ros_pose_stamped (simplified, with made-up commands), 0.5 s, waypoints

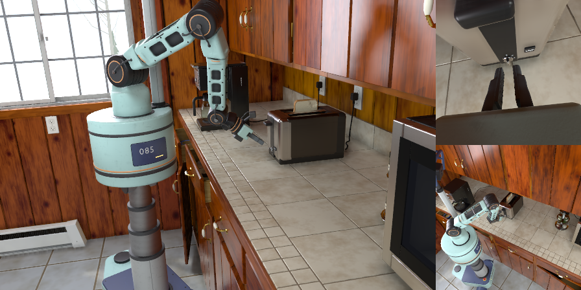R 342 417 71, 33 71 -62, 91 -42 0, 15. Camera 1485 -566 546, -79 53 -30, 57 82 -5
pose: {position: {x: 0.3417, y: 0.4170, z: 0.0713}, orientation: {x: -0.759, y: -0.484, z: -0.367, w: 0.234}}
gripper: {position: 0.0150}

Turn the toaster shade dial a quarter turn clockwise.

pose: {position: {x: 0.3529, y: 0.4436, z: 0.0346}, orientation: {x: -0.741, y: -0.474, z: -0.402, w: 0.255}}
